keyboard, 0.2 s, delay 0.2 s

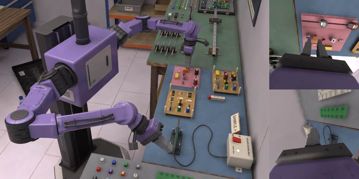R 116 795 706, 74 64 -18, -63 77 15, 0. L 297 882 1421, 0 100 -1, -33 -1 -94, 22. Base. Camera 1748, -1 60 80, 100 1 0

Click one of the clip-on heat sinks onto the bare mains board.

L> f4 w1
